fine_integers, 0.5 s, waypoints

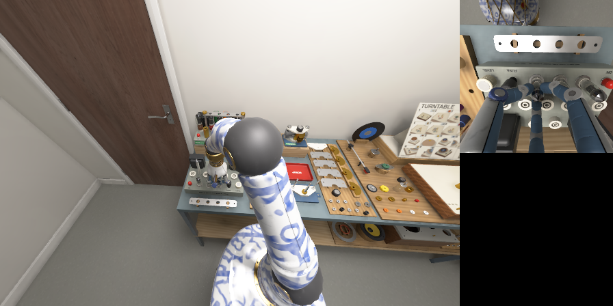R 416 232 963, 0 0 -100, 50 87 0, 13, tips 0 -13 145, 13 8 146, -13 8 145. Base. Head 3 48. Camera 19 155 1613, 67 4 -74, 5 -100 0
41587,23245,96303,8039,30350,-33,1314,0,-1320,14545,1343,757,14593,-1287,790,14533,0,0,0,547,8371

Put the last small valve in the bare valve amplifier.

41574,23155,94885,8038,30347,-41,2148,0,1195,12887,-2052,-1146,11697,1967,-936,11939,8,16,7,549,8371
